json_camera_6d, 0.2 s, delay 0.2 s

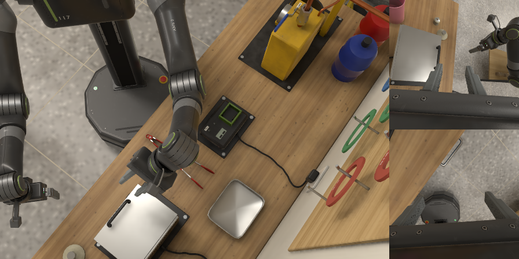R -490 216 1264, 0 31 95, -99 13 -4, 110. L -160 143 1032, -62 47 63, -73 -65 -23, 41. Camera 1418, 0 -31 -95
{"right": {"position": [-0.490, 0.216, 1.264], "rotation": [0.138, 0.941, -0.307, -0.990, 0.131, -0.044], "gripper": 0.110}, "left": {"position": [-0.160, 0.143, 1.032], "rotation": [-0.296, 0.599, -0.744, -0.727, -0.647, -0.232], "gripper": 0.041}}

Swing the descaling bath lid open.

{"right": {"position": [-0.490, 0.227, 1.301], "rotation": [0.138, 0.942, -0.307, -0.990, 0.131, -0.045], "gripper": 0.110}, "left": {"position": [-0.161, 0.155, 1.069], "rotation": [-0.296, 0.599, -0.744, -0.727, -0.647, -0.232], "gripper": 0.041}}
